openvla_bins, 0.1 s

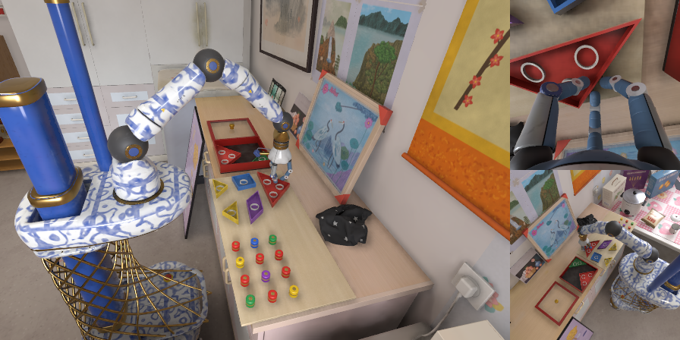R 94 33 1190, -3 82 57, 51 -48 72, 19, tips 0 -18 147, 15 9 146, -15 9 147. Base. Camera 723, 4 -82 -56

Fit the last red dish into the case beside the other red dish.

128 128 128 128 128 128 28 128 131 128 127 127 128 129 127 128 128 128 128
